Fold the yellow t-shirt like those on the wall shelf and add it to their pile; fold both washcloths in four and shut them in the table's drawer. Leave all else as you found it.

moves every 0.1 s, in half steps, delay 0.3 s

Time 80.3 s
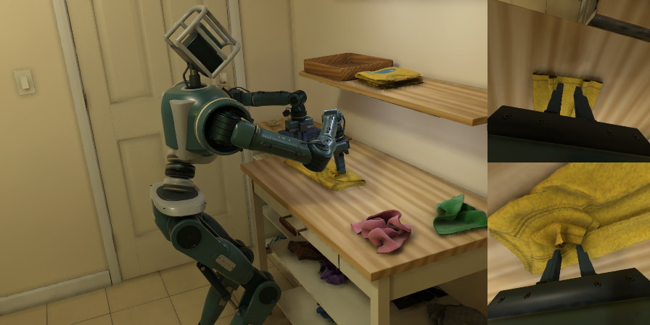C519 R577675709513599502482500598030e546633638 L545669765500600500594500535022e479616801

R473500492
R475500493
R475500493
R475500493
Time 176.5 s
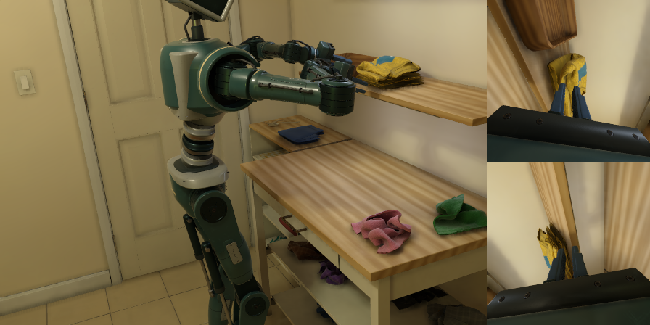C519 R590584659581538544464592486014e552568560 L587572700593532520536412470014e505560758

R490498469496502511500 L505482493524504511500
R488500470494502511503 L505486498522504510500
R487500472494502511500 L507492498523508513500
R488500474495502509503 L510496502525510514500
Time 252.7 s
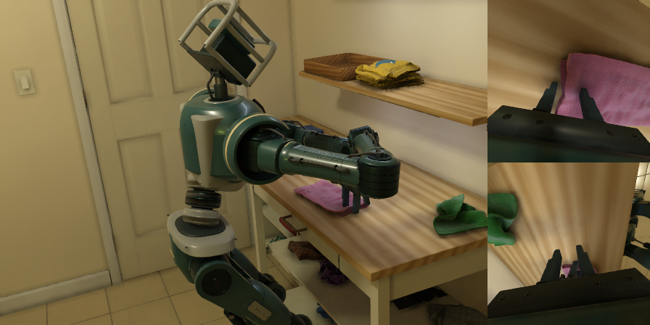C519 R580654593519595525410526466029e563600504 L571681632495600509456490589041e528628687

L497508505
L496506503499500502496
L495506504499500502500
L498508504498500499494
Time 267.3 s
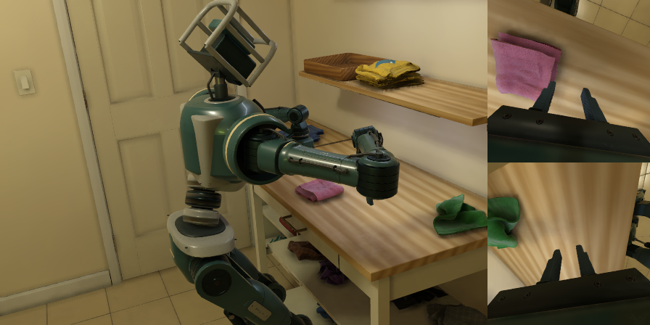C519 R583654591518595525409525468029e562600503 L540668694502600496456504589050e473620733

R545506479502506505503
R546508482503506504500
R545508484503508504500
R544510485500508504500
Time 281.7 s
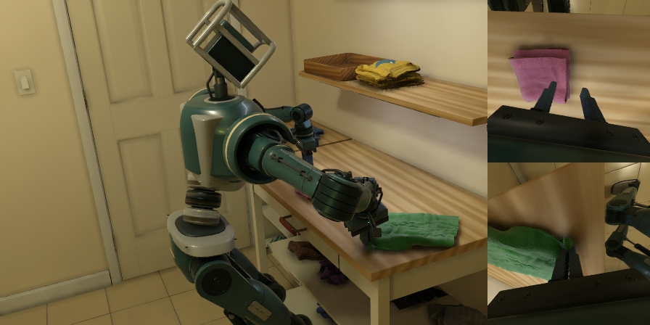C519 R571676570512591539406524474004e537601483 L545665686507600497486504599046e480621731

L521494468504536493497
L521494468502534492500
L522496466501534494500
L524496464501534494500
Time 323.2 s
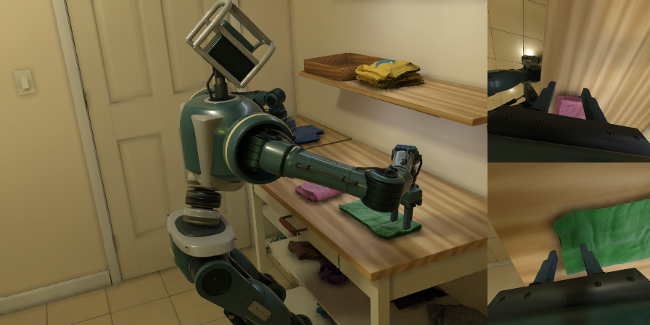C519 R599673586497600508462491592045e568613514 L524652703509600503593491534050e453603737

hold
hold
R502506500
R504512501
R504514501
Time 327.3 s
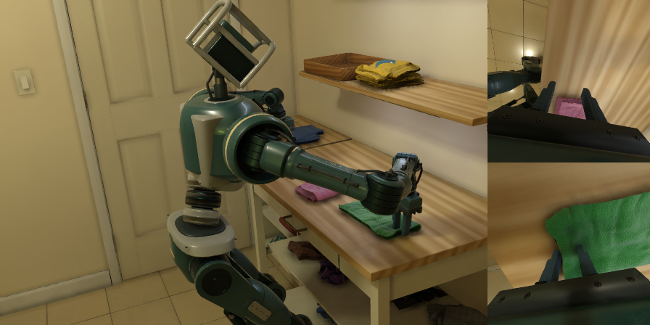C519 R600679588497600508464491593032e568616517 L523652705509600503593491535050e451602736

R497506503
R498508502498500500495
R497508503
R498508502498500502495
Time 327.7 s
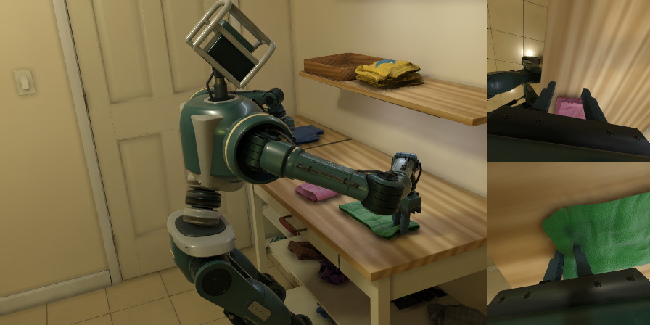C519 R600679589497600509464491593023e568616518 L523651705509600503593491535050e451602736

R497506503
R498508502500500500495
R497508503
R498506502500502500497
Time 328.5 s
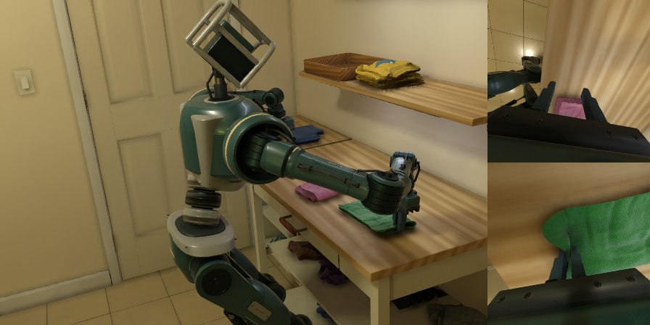C519 R599679591497600509464491593010e569617519 L523651705509600503593491535050e451602736

hold
hold
hold
hold
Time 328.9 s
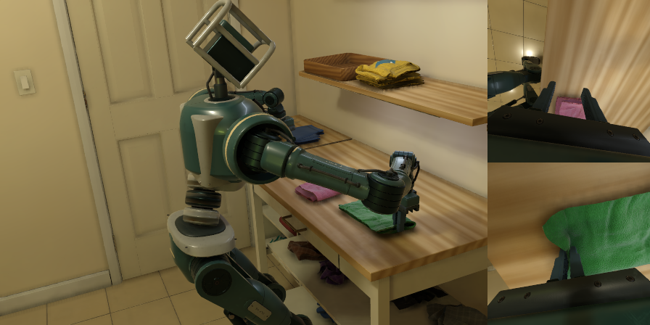C519 R599679591497600508464492593007e569617519 L523651705509600503593491535050e451602736

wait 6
R498502502
R498498502498500500500
R497496503496500499500
R497490503494500499500
R499484504495500497500
R499480506495500497500
R498478508493500496500
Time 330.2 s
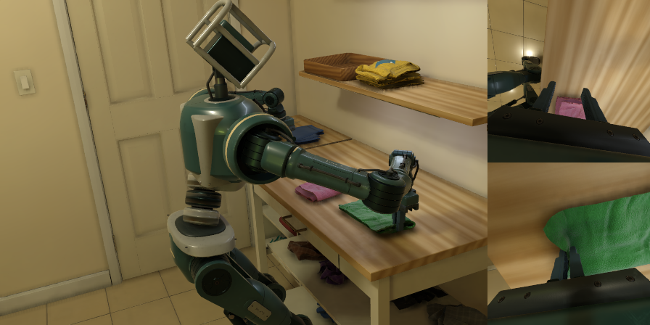C519 R599678592497600506464493593007e570616520 L523652705509600503593491535050e451602736

R498476510491500496500
R495474511490500498500
R495474513488500497490
R495474513489500495500
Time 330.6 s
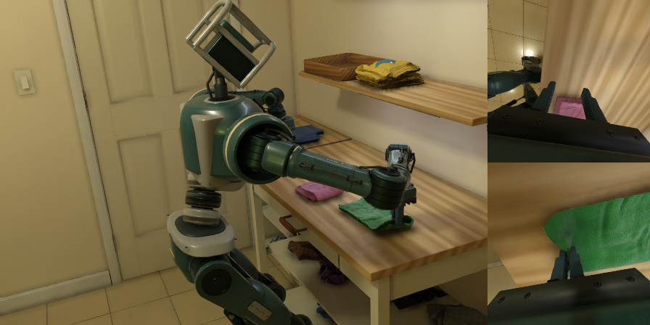C519 R598674593500600501464499593006e571615522 L523651705509600503593491535050e451602736

R495474515489500495500
R494474517489500495500
R493474521487500495500
R491476521487500495500
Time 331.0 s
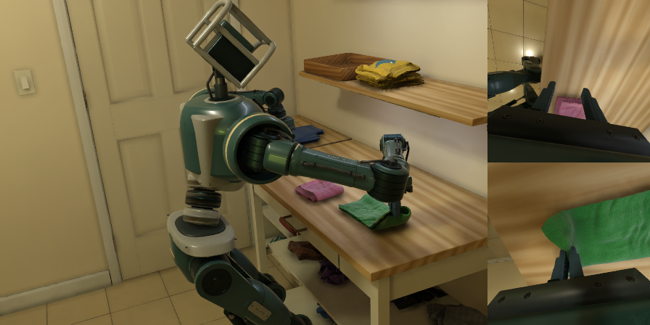C519 R597668596502600494464507593005e574613527 L523651705509600503593491535050e451602736

R491478521489500495500
R491482523489500495500
R492486525489500495500e511476541
R492490525487500495500e511466541
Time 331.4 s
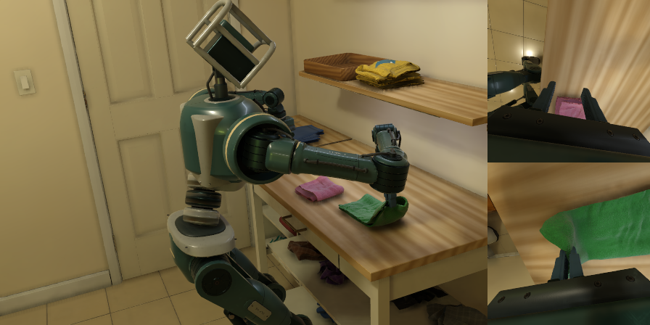C519 R595663600506599485464516592005e576611535 L523652705509600503593491535050e451602736

R491490525487500495500e510462547
R490492526487500495500e507466544
R490494528489500495500e504470548
R489496530489500495500e501470549
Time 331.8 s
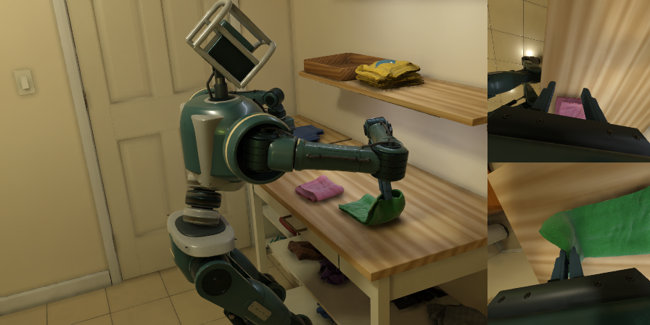C519 R594660605509597476465525590005e579606544 L523652705509600503593491535050e451602736

R487496530487500495500e500466555
R488496528487500495500e496468556
R490496528487500493500e493472558
R492498529489500494500e490472553
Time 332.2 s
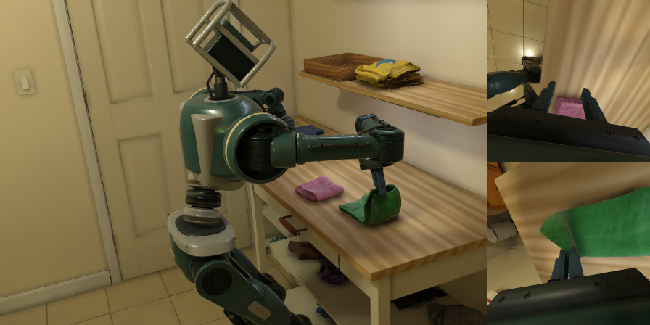C519 R591658611512594467466535587005e580599555 L523651705509600503593491534050e451602736

R490504528491500496500e489484549
R490506528488500497500e487492550
R490508526489500495500e485488552
R490514526491498496500e485498552
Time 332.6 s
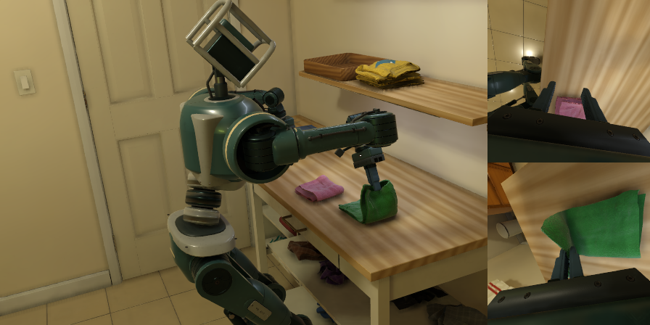C519 R589658617516590459468544584005e578592567 L523651705509600503593491535050e451602736

R490516526491498496500
R489518524491500496500
R491518525489500495500
R491518525489500495500
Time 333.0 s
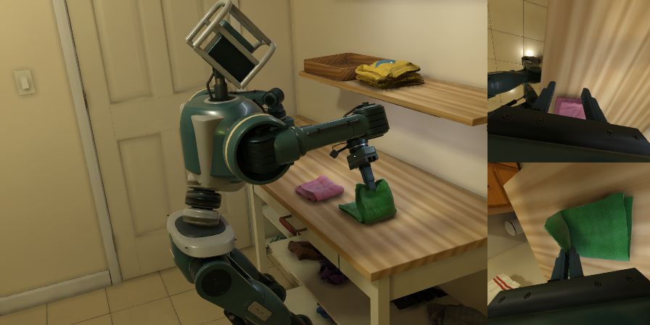C519 R586660624518586452469551580005e575591578 L523651705509600503593491535050e451602736

R491518523491500496500
R492520519491500496500
R494518517493500496500
R495518515493500496500
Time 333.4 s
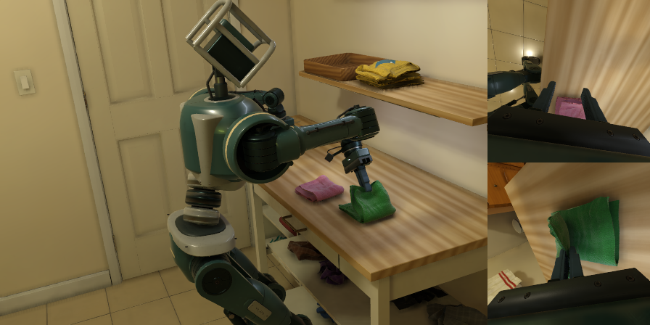C519 R584664629521581445471558576005e571595588 L523652705509600503593491535050e451602736

R495514513495500497500
R495512511495498497500
R496510509
R497510505496500499500
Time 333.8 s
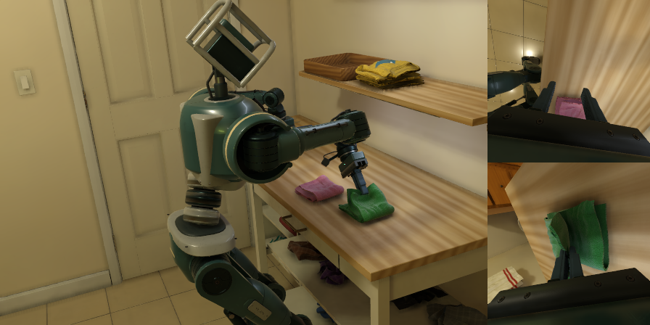C519 R583668633523577441472564572005e567599595 L523652705509600503593491535050e451602736

R497508503
R500504502
hold
R500500500
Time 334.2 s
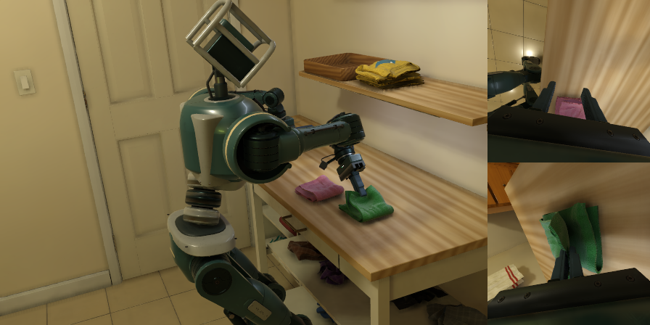C519 R582671635524575438473566570005e564602599 L523651705509600503593491535050e451602736

R500500500498500500500
hold
hold
R499502506
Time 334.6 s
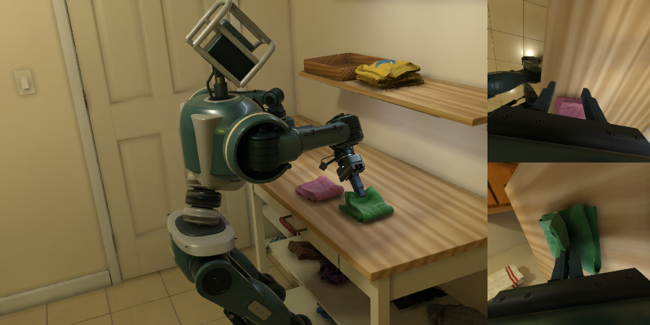C519 R582671635524575438473566570005e564603600 L523652705509600503593491535050e451602736

R496502509
R494502511
R495502511
R495502511
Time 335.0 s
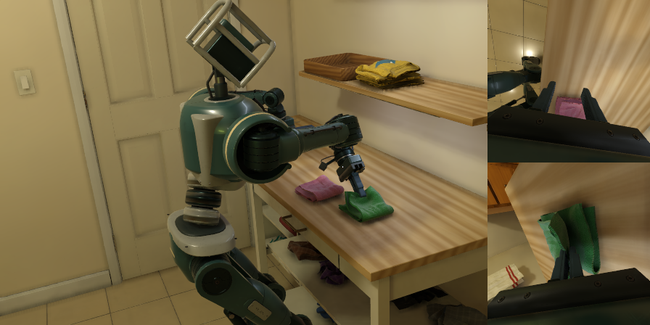C519 R582672636524574438473567569005e563603600 L523652705509600503593491535050e451602736

R496502509
R499502506
hold
hold
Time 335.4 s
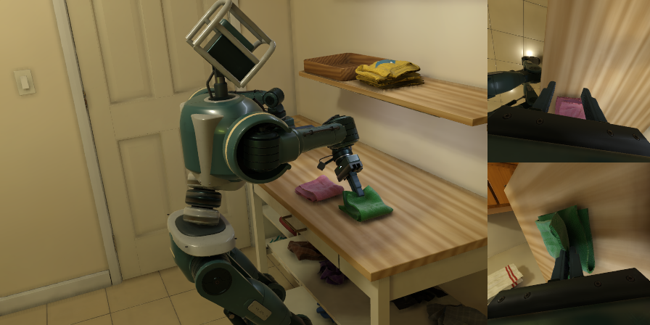C519 R580672638524574438473567569005e561604603 L523652705509600503593491535050e451602736

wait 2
R500498500504500501510
R500496500508500502504
R500496500508502502506
R498496500509500504500
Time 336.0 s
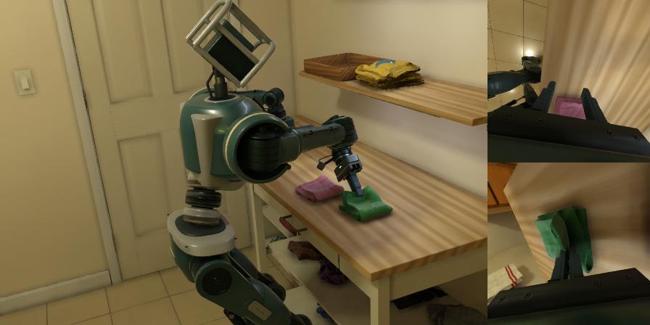C519 R580672639524574438473567569005e560605603 L523652705509600503593491535050e451602736

R500496500511500505513
R500496500513500505500e519484478
R500498502515500505507 Le500506500
R500498502519500508500 L500500502
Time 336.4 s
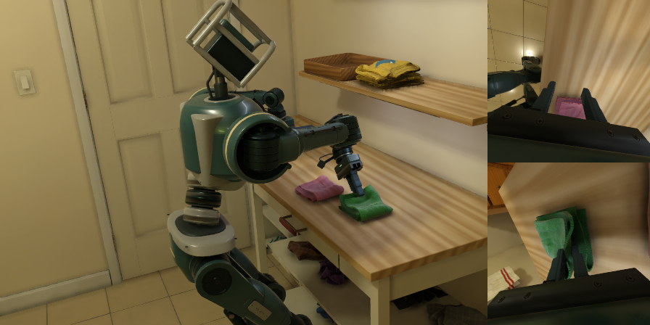C519 R580671639522579442472562573016e563603600 L523652705509600503593491535050e451602736

R498500502523500509507
R498502502525500509500
R499500506525500509507
R499500506523500509500
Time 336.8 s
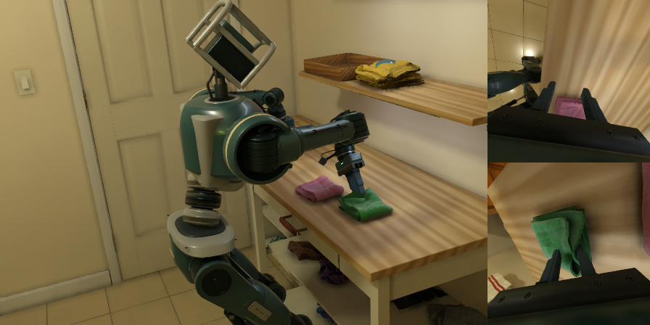C519 R580670639519586452469551580031e568599594 L523651705509600503593491535050e451602736

R497502503523500509504
R497506503523500509500
R499508506521500509503
R499510506519500508500
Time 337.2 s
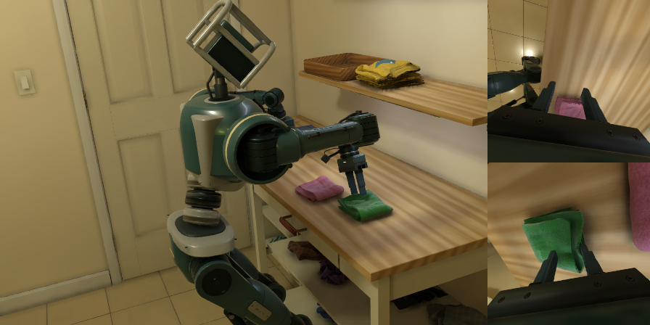C519 R580671640513594469466534588044e573598585 L523652705509600503593491535050e451602736

R497512505517500508500
R497510503511500505500
R500506502508500502500
hold
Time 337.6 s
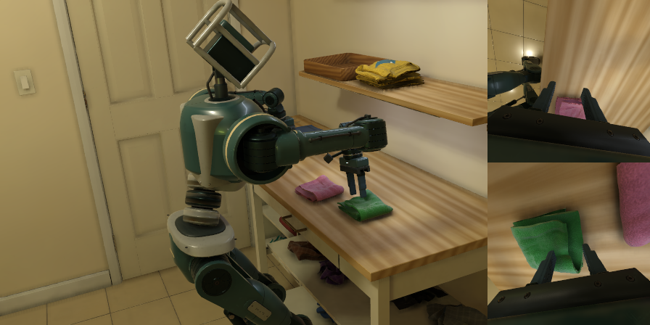C519 R579672641507599484465517592051e576600577 L523652705509600503593491535050e451602736

hold
hold
R500498500
R500494500500500502500
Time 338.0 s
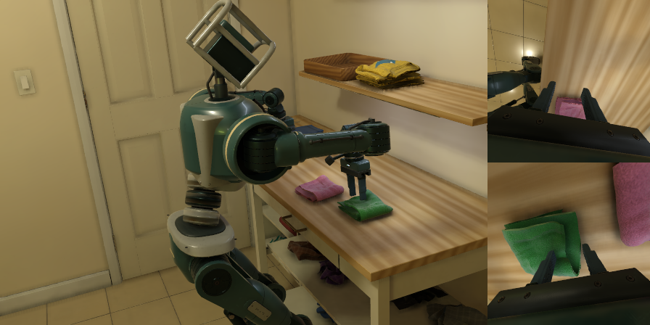C519 R579673642505599491464510593051e577602574 L523652705509600503593491535050e451602736

R500486500502500502500
R500482498
R498478498503500503500
R500478498503500503497e504482491
R504484493503500503500e505486485 Le500498500
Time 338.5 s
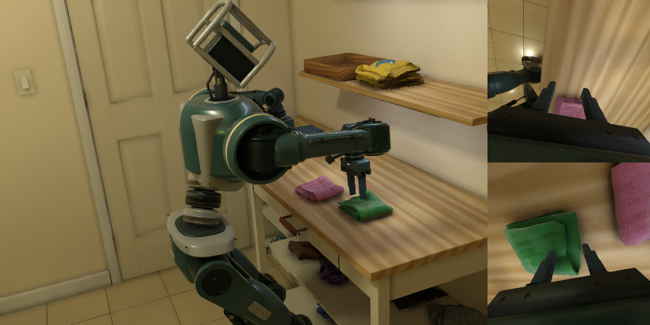C519 R579672642503600491464509593051e577601573 L523652705509600503593491535050e451602736

R505490487505500503500
R506492481
R509496475504500501500
R512494474506500501500
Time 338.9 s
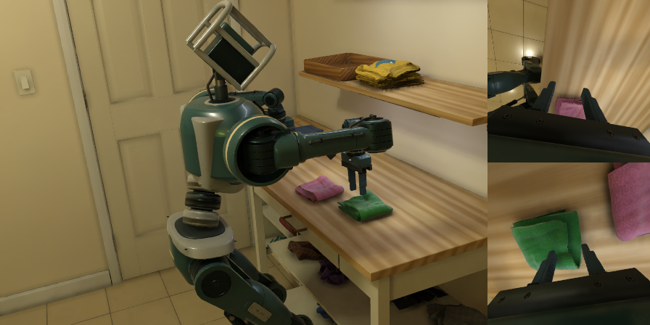C519 R579668641502600494464507593048e578598571 L523652705509600503593491534050e451603736

R513494468505500503500
R514496466505500503500
R514498466505500503497
R514498466
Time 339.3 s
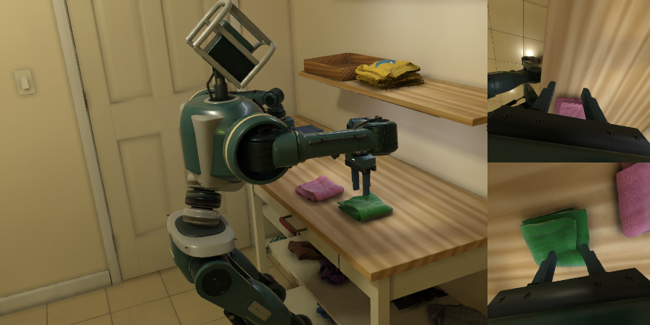C519 R581666636501600498464502593048e579598563 L523652705509600503593491535050e451602736

R511500468504500501500
R510502472506500501500
R512504474505502503500
R510506474505500503500
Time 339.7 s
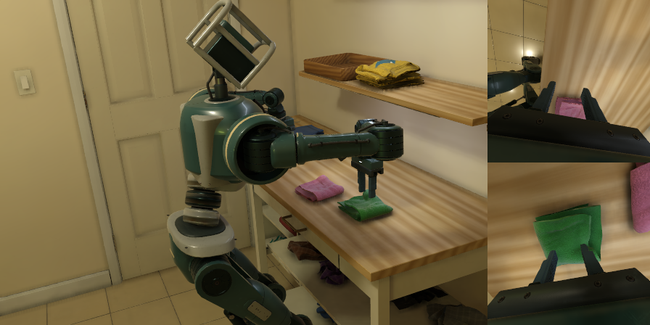C519 R584665628499600501464498593045e580598554 L523652705509600503593491535050e451602736

R510508474505500503500e497500467
R509510475506500501497
R509510475506500501500
R509510479
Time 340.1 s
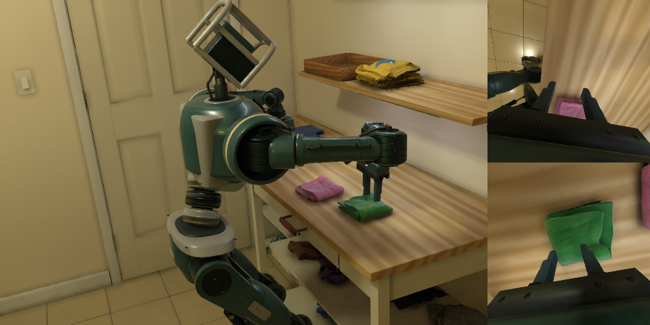C519 R587666622497600506464493593045e579599545 L523652705509600503593491535050e451602736

R508508483502500502500
R504506491502500502500
R503504495502500500500
R501502496
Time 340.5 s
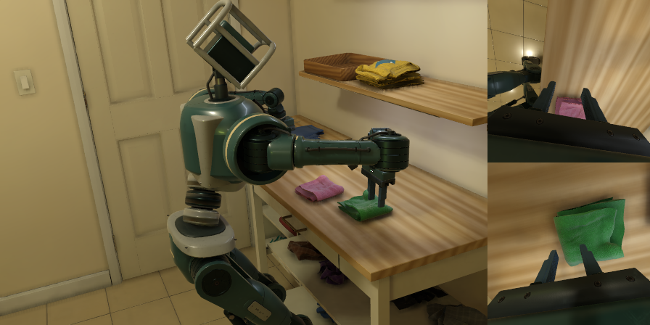C519 R589668617496599510464489593042e579600539 L523652705509600503593491535050e451602736

hold
hold
hold
R499504504
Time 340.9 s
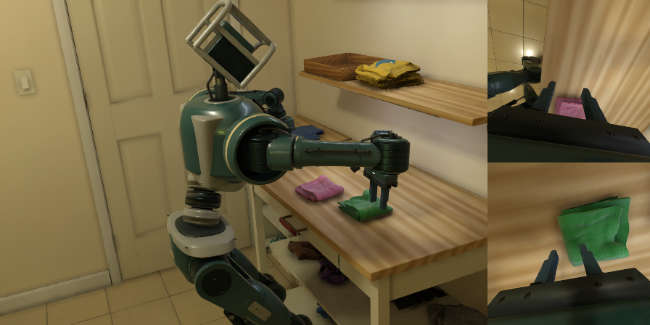C519 R590669615495599511464488593042e578601537 L523652705509600503593491535050e451602736

R499508506502502500500
R498512508
R498514508502502500500
R498518508
R499518506502500500500
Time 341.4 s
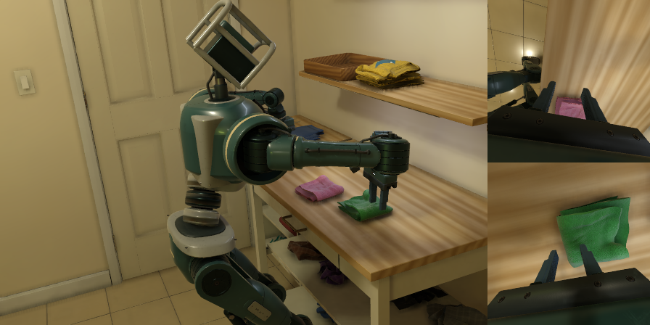C519 R589670616495599511465488593042e578601538 L523652705509600503593491535050e451602736

R497518503
R498520500
R500516500
R502510500
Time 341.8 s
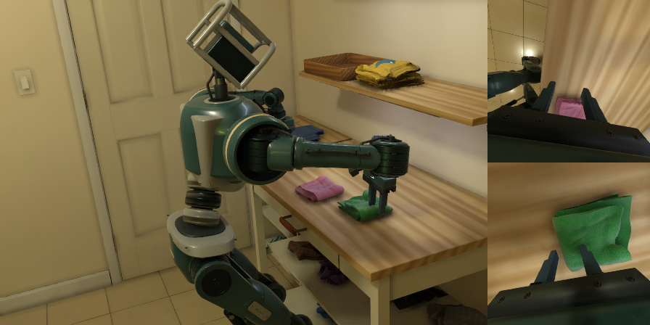C519 R589674618495599513466486593042e578603539 L523652705509600503593491535050e451602736

R500506500
hold
hold
hold
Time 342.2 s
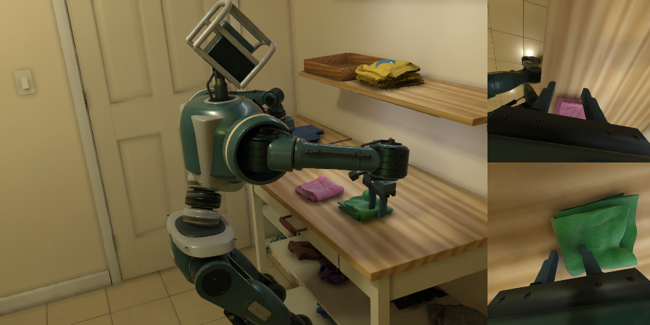C519 R589677618495599513466486593042e578605539 L523652705509600503593491535050e451602736

R500504502
R500506502
hold
R500504500
R500506500
hold
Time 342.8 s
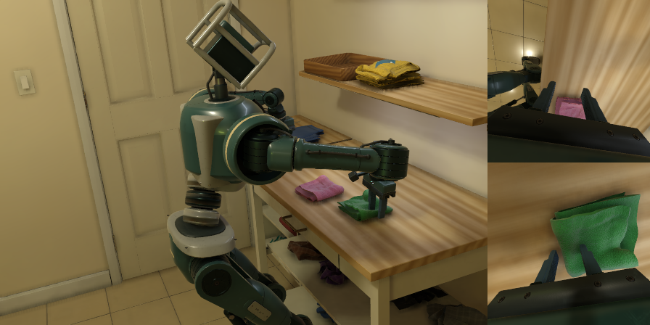C519 R589677618495599513466486593042e578606539 L523652705509600503593491535050e451602736

hold
R500506500
hold
R500506500
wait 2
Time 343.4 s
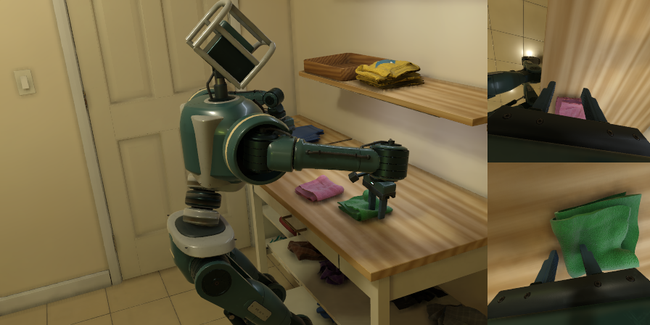C519 R589678618495599513466486593042e578606539 L523652705509600503593491535050e451602736

R500508500
hold
R500506500
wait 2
R500506502500500500494
R497506503
R497506503498502500491
R500506502
R500506502498500500493
R500506502
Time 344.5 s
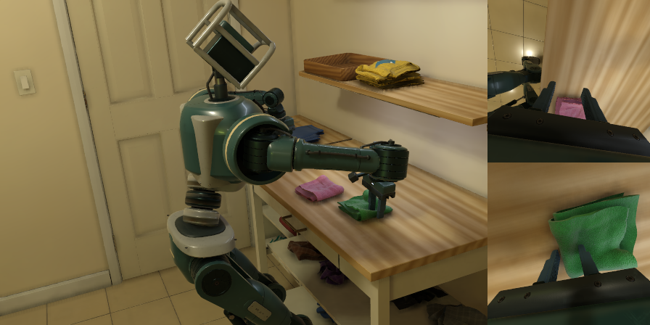C519 R589678619495599514466485593034e578606539 L523652705509600503593491535050e451602736

R500508500498500500495
R500506502
R498506502498500500494
R497506503
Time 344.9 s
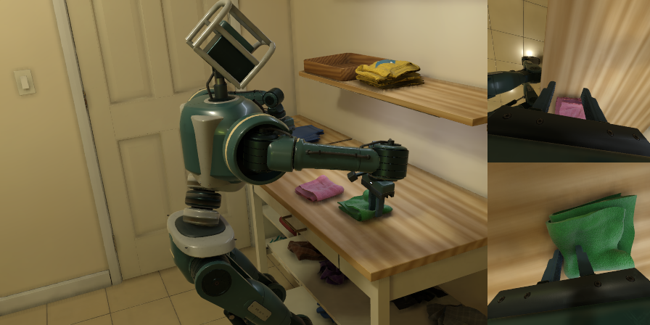C519 R588678620495599514466485593024e578606540 L523652705509600503593491535050e451602736

R497508503498500500493
R497506503
R497506503500500502493
R497506505
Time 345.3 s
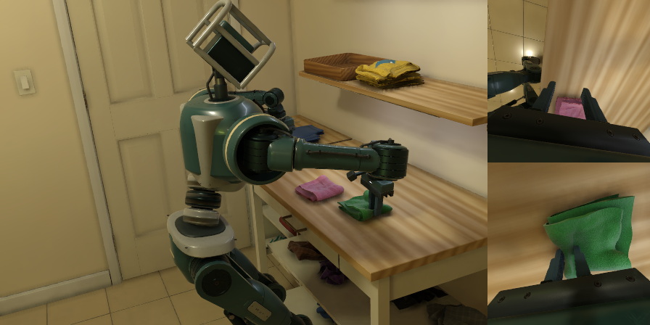C519 R588678620495599514466486593018e578606541 L523652705509600503593491534050e451602736

hold
hold
R500506502
R500506502500502500490
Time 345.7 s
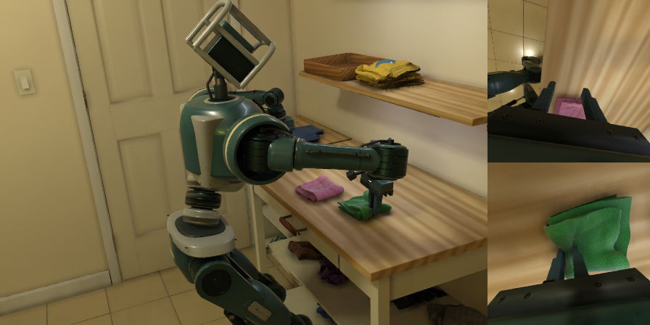C519 R588677621495599513466486593015e578606542 L523652705509600503593491535050e451602736

hold
R498506502500500500496
hold
hold
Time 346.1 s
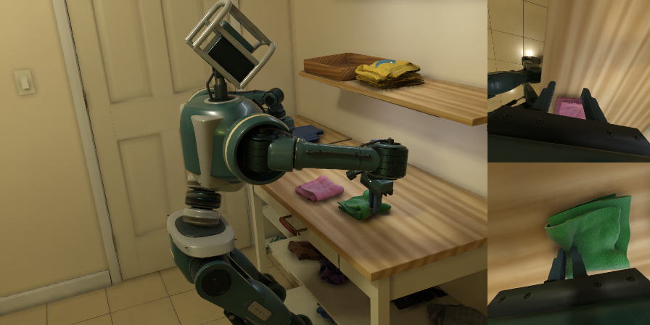C519 R588677621495599513466486593012e578606542 L523652705509600503593491535050e451602736

R498506500
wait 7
R498502500
R498498502498500500500
R497492503
R497486505498500500500
R499476506498500500490
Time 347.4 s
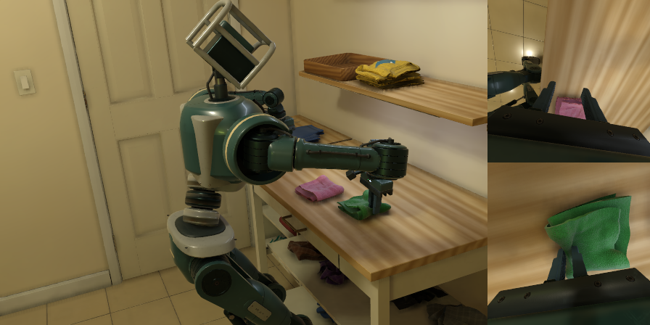C519 R588677621495599514466486593013e578606542 L523652705509600503593491535050e451602736

R498470508496500499500
R498466510496500499495
R498464510496500499495
R498464510496500499495
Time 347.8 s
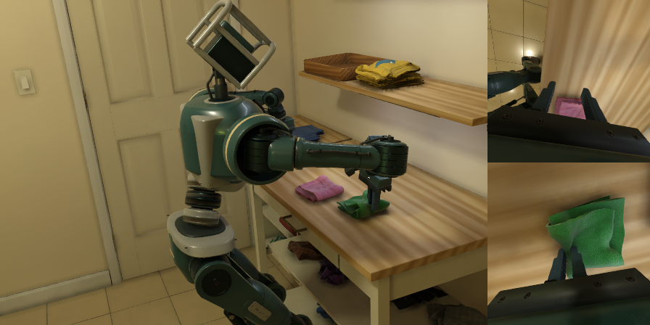C519 R587674622496599512466487593011e579604543 L523652705509600503593491535050e451602736

R497464512496500499495
R497466512
R497466514498500500500
R497466512496500499500e502476517
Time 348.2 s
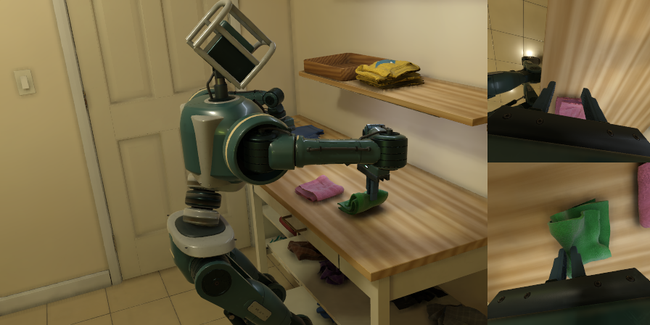C519 R586666624496600509466490593010e579600546 L523652705509600503593491535050e451602736

R498464510497500497500e500472516
R498464508
R499466504498500500500
R502466500
